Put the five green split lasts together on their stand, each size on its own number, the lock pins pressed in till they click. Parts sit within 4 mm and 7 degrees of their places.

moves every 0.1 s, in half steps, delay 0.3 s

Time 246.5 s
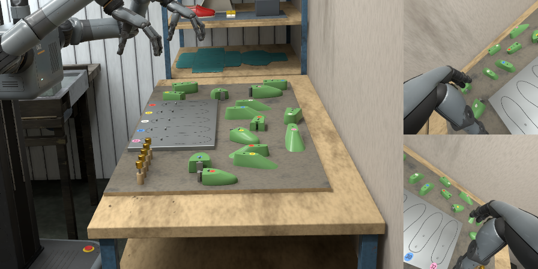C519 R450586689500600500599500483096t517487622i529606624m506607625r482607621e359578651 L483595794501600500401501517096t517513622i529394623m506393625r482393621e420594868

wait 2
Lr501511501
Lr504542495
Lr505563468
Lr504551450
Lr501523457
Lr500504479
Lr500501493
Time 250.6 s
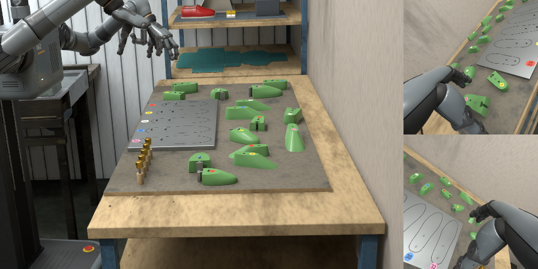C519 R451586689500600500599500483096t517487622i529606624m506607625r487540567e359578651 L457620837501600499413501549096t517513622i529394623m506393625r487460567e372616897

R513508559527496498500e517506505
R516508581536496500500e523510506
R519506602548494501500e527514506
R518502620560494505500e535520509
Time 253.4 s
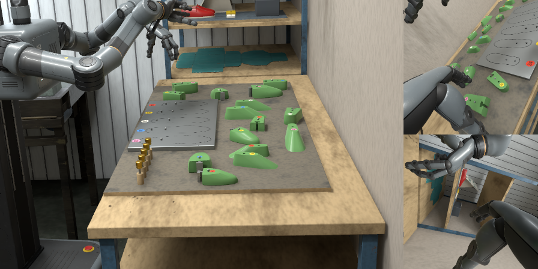C519 R489581805588539527485470594096t517487622i529606623m506607625r487540567e409605700 L457620837501600499413501549096t517513622i529394623m506393625r487460567e372615897

R460560510490516567500
R456548507489516559500
R459538506486514550500
R461530506487510543500
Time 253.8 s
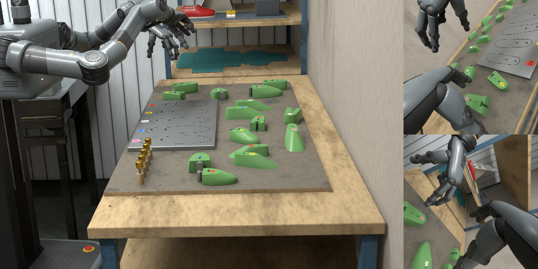C519 R484601809550585516518472594096t517487622i529606623m506607625r487540567e412602710 L457620838501600499413501549096t517513622i529394623m506393625r487460567e372615897

R465522503491508535500
R473514502492506525500
R482508499494504515500
R490504500497502508500
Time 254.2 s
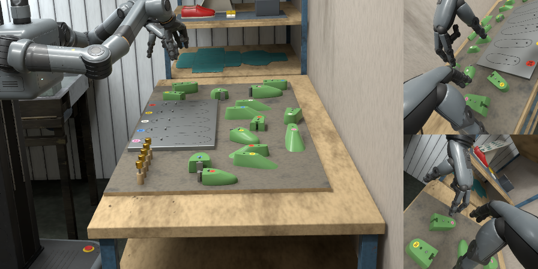C519 R474611810515599504535491593096t517487622i529606623m506607625r487540567e413599716 L457620838501600499413501549096t517513622i529394623m506393625r487460567e372615897

hold
R500500500 L500500500
R500500498500500500500
hold
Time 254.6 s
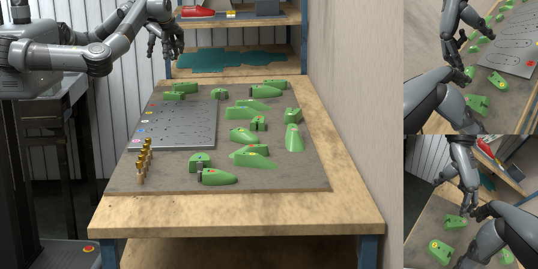C519 R469613810501600500539499592096t517487622i529606623m506607625r487540567e414598719 L457620838501600499413501549096t517513622i529394623m506393625r487460567e372615897

hold
R500506500
R500514500
R498532500
R498548500t500503501i500498501m500497500
R500562500t500508502i499492501m500492500
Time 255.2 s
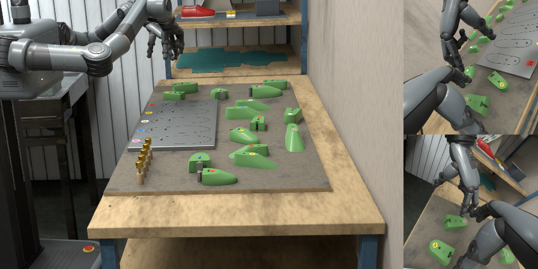C519 R469614810501600500539500592096t517487622i529606623m506607625r487540567e413599719 L457620838501600499413501549096t517513622i529394623m506393625r487460567e372615897

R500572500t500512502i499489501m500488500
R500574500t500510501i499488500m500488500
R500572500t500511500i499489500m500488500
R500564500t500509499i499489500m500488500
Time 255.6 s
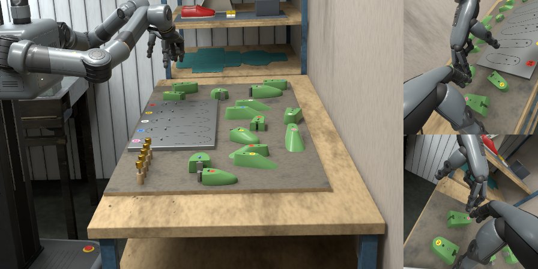C519 R469623810501600500539500592096t517490623i529602625m506604625r487540567e413604717 L457620838501600499413501549096t517513622i529394623m506393625r487460567e372615897

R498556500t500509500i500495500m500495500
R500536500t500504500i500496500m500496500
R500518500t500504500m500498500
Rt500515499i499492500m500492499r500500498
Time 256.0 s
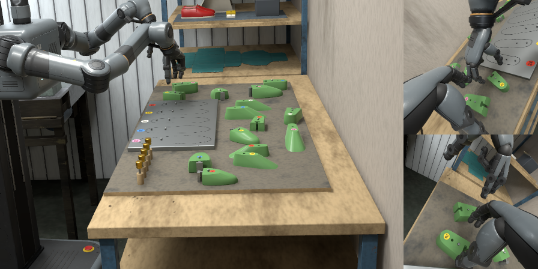C519 R469640810501600500539500592063t517506624i527585625m506586625r487540567e410613716 L457620838501600499413501549096t517513622i529394623m506393625r487460567e372615897

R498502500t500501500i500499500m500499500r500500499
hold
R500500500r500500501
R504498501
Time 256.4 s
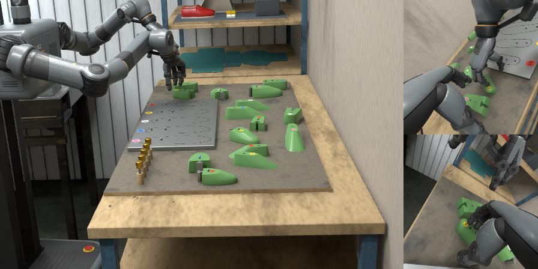C519 R469644810501600500539500592052t517513624i527582625m506582624r487540567e410614716 L457620838501600499413501549096t517513622i529394623m506393625r487460567e372615897

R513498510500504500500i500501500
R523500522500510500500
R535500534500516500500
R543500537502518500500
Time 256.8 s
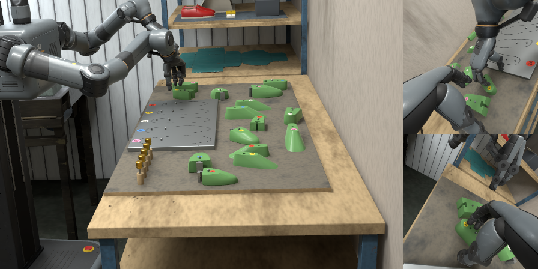C519 R469644810501600500539500592056t517511624i527582625m506583625r487540567e410614716 L457620838501600499413501549096t517513622i529394623m506393625r487460567e372615897

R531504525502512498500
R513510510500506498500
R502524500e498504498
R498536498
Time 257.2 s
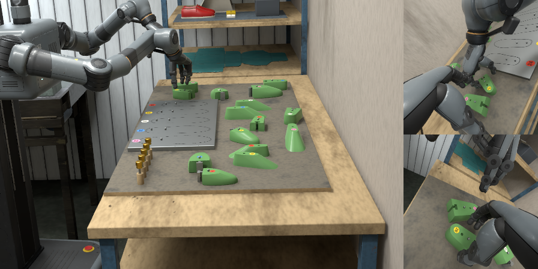C519 R477644817501600501549499587056t517510624i527583625m506583625r487540567e411610727 L457620838501600499413501549096t517513622i529394623m506393625r487460567e372615897

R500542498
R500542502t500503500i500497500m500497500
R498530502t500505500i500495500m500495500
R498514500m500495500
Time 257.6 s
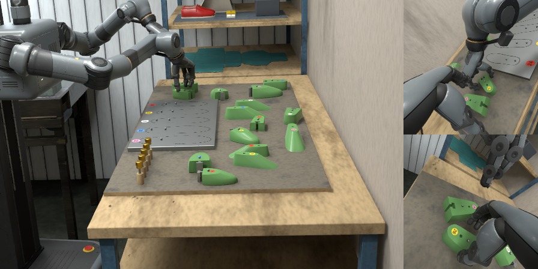C519 R478648817501600500550499587056t517510624i527583625m506583625r487540567e411612727 L457620837501600499413501549096t517513622i529394623m506393625r487460567e372615897

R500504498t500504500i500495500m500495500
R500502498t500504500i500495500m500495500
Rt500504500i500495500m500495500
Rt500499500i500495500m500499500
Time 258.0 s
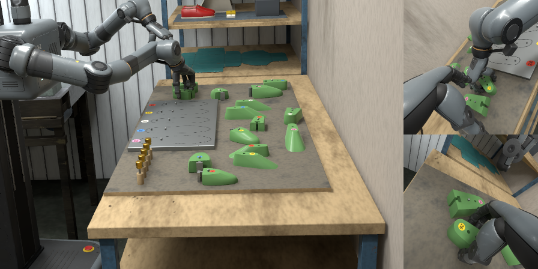C519 R478655817501600500550499587048t517514624i526579625m506579625r487540567e410614727 L457620838501600499413501549096t517513622i529394623m506393625r487460567e372615897

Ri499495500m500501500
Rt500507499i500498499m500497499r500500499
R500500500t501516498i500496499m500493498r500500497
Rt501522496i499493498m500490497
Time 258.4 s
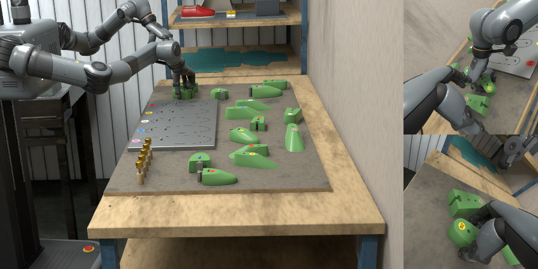C519 R478655817501600500550499587043t517515624i526573625m506575625r487540567e409615727 L457620838501600499413501549096t517513622i529394623m506393625r487460567e372615897

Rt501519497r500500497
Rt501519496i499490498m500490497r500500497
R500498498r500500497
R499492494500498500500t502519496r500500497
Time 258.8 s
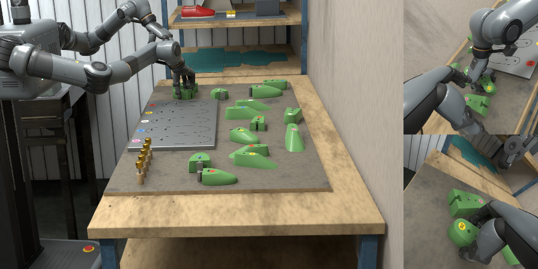C519 R478655817501600500550499587039t517518624i526573624m506575624r487540564e409615727 L457620838501600499413501549096t517513622i529394623m506393625r487460567e372615897

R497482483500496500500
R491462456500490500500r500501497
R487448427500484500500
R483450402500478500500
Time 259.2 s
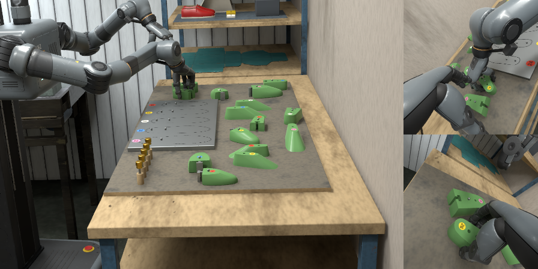C519 R478654816501600500549499587039t517518624i526573624m506575624r487540560e410614725 L457620838501600499413501549096t517513622i529394623m506393625r487460567e372615897

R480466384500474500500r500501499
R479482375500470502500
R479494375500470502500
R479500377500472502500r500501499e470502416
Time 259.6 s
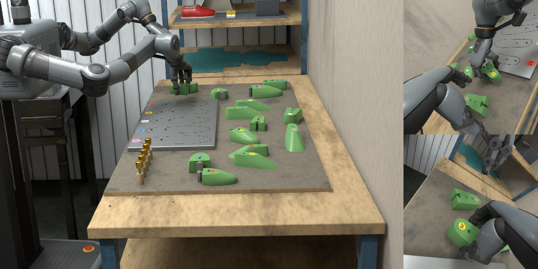C519 R475645800502600500538499593039t517518624i526573624m506575624r487541558e409615708 L457620838501600499413501549096t517513622i529394623m506393625r487460567e372616897

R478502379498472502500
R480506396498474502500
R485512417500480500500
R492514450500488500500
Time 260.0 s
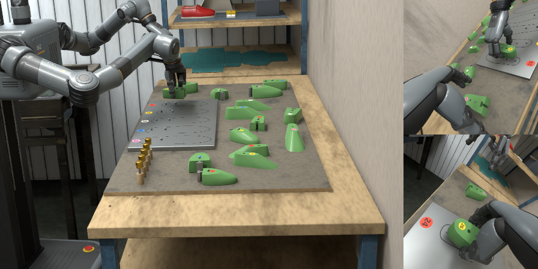C519 R470644777502600501520499598039t517518624i526573624m506575624r487542557e404616694 L457620838501600499413501549096t517513622i529394623m506393625r487460567e372616897

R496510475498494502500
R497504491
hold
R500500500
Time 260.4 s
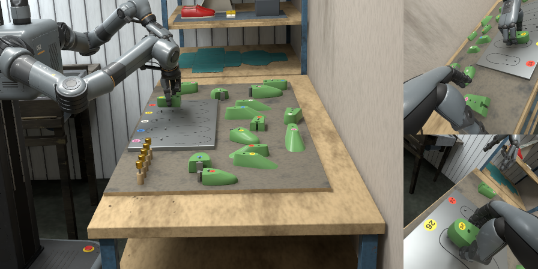C519 R467646759502600501506499600039t517518624i526573624m506575624r486543556e398617684 L457620837501600499413501549096t517513622i529394623m506393625r487460567e372616897

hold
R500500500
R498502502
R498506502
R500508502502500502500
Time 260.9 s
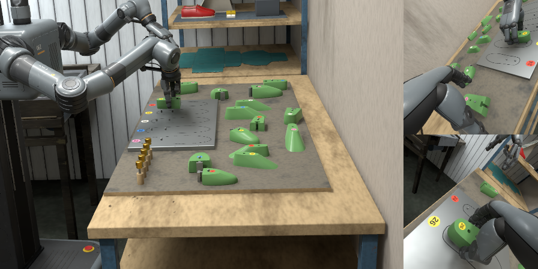C519 R467647758502600500505500600039t517518624i526573624m506575624r486543556e398617684 L457620838501600499413501549096t517513622i529394623m506393625r487460567e372616897

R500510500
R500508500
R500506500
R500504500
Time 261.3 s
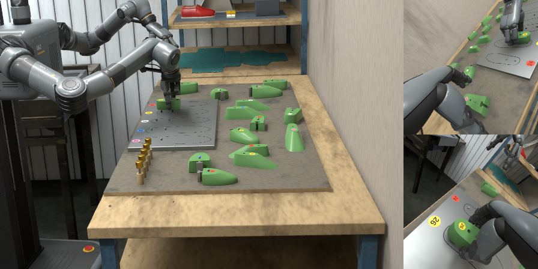C519 R467648759501600500505500600039t517518624i526573624m506575624r486543556e398618684 L457620838501600499413501549096t517513622i529394623m506393625r487460567e372616897

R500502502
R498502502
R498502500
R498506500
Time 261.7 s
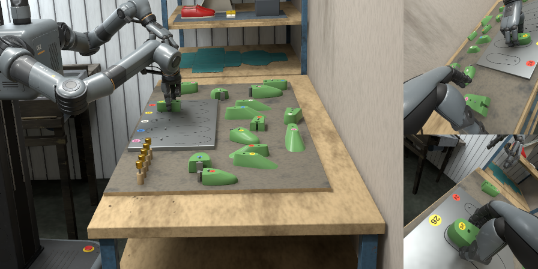C519 R467650759501600500505499600039t517518624i526573624m506575624r486543556e398618684 L457620838501600499413501549096t517513622i529394623m506393625r487460567e372616897

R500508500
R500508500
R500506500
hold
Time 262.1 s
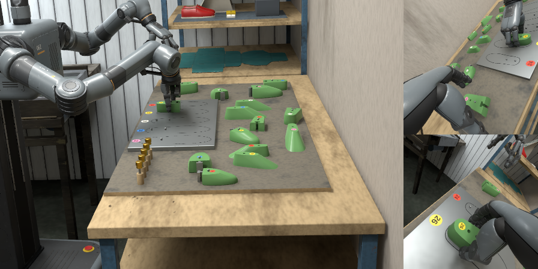C519 R467650759501600500505499600039t517518624i526573624m506574624r486543556e397619684 L457620838501600499413501549096t517513622i529394623m506393625r487460567e372616897

hold
Rt501510498i500495499m500495499
R500500500t501500500i500499500m500499500
Rt500499500i500501500m500501500
R500498500t500499500i500502500m500502500
R500492498t500499500i500503500m500503500
R500482498t500498500i500503500m500503500
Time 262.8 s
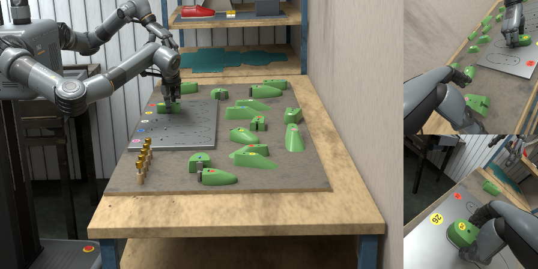C519 R467652759501600501505499600040t517517623i526573624m506574624r486543556e397619684 L457620838501600499413501549096t517513622i529394623m506393625r487460567e372616897

R500456498t500495500i501507500m500506500r500499504
R499428496500502500500r500499505
R497410479500510500500r500499505
R494404459500520500500t500499500i500502500r500499505
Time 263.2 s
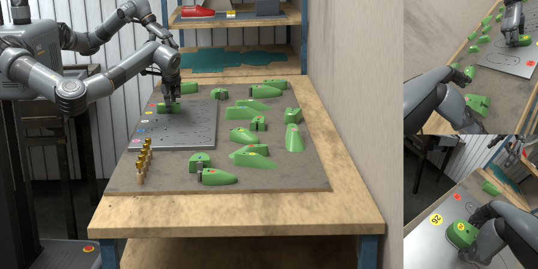C519 R467650759501600500505500600045t517515624i526576625m506578624r486543556e398619684 L457620838501600499413501549096t517513622i529394623m506393625r487460567e372616897

R487412427500534502500r500499505e470464443
R483424398500546500500
R480452380500554500500
R479478371500560502500r500500501
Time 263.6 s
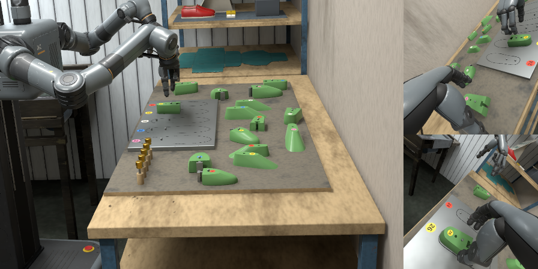C519 R466632754501600500512500599055t517511624i527582625m506582624r487541563e398612680 L457620838501600499413501549096t517513622i529394623m506393625r487460567e372616897

R480494369500562502500
R480498369500560500500
R478500369500560500500
R478500369500560502500
